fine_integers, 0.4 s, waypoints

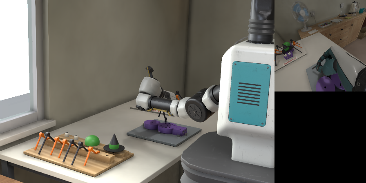R 525 -650 105, 46 -55 -70, -78 -63 -1, 1, tips 15 35 124, 16 57 125, 6 45 62, -10 43 56, -22 42 51. Base. Camera -240 1175 663, 43 -87 -24, -89 -45 3
52471,-65030,10462,23676,-11305,10065,103,1518,3534,12410,1619,5727,12535,635,4547,6230,-1040,4284,5578,-2212,4235,5103,0,0,0

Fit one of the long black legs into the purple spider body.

52416,-64959,9777,23579,-11726,9964,0,1633,4656,12027,1796,4614,12154,628,4490,6287,-1068,4275,5546,-2174,4231,5099,3,-9,0
